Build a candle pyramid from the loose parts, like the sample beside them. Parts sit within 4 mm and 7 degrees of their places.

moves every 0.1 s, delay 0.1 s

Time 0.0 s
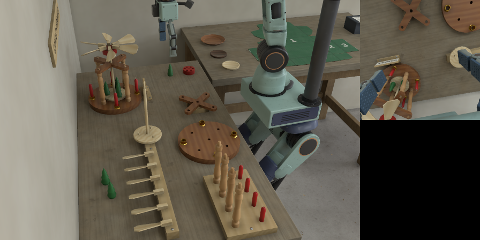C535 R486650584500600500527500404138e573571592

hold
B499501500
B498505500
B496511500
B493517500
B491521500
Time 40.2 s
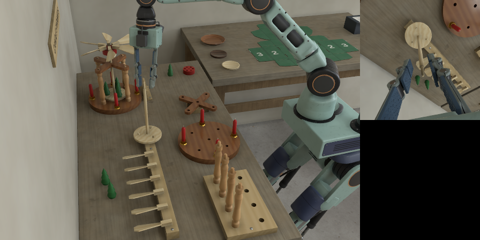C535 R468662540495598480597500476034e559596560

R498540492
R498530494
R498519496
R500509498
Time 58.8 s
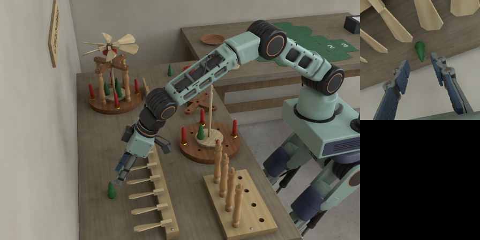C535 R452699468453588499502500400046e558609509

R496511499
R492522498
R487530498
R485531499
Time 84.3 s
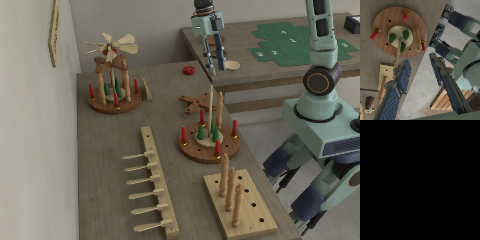C535 R529652553523595480567500574042e600573557

R498501443504482505500
R498511440502489503500
R497514440
R498516441e483504499
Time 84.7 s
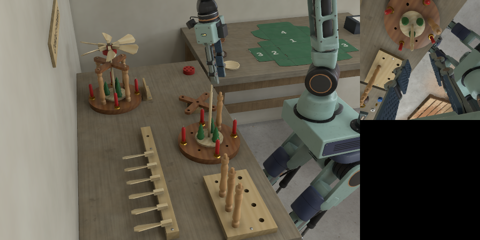C535 R529651531519598491547499588042e601572552

R498517440
R498516440
R498516439
R497516440
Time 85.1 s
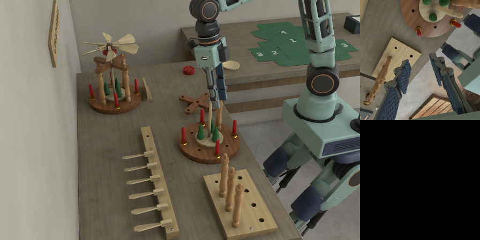C535 R528659502519598491547499588042e589576549

R497516441
R498516444
R498515447
R498512458
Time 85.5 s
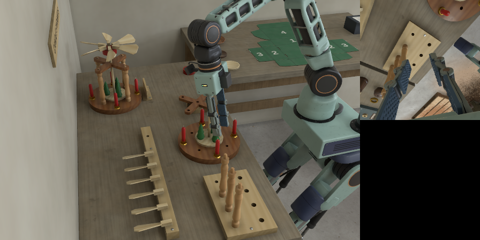C535 R527665479519598491547499588042e579581543

R499508471
R499503487
R499501496
hold
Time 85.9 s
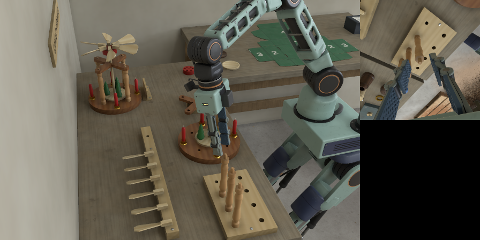C535 R527668465519598491547499588042e572585537

hold
hold
hold
R503511498
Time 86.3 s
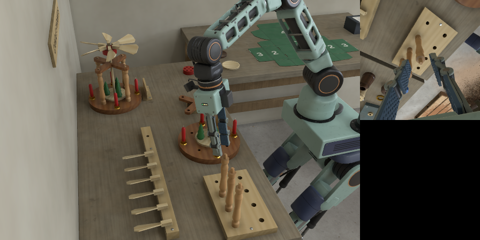C535 R527668466519598490548500588042e572585537

R505524496
R506532496
R506533497
R505527498
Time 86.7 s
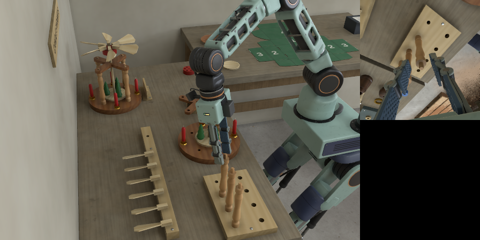C535 R529677464519598490547500588042e570586536

R504518498
R502509499
hold
hold
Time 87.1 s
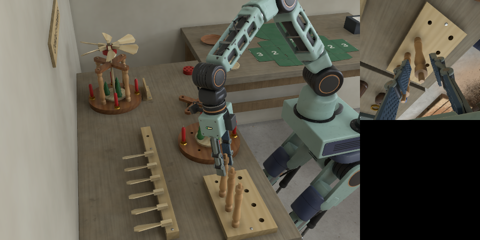C535 R530686463519598490547500588042e569588535

R500499500500500500460
R500499500500500500460
R500500500500500500460
R500500500500500500467
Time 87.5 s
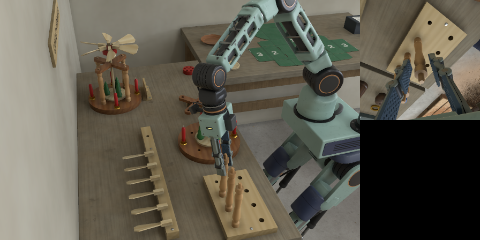C535 R530686463519598490547500588033e569588535

hold
hold
hold
hold
R500490500
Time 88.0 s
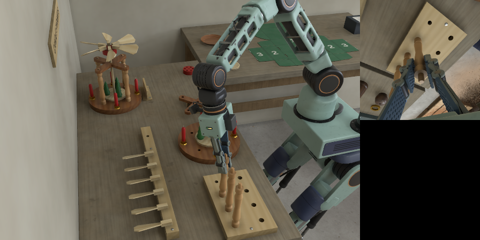C535 R530686463519598490547500588021e569588535

R501480501
R504475505
R507476511
R516481524
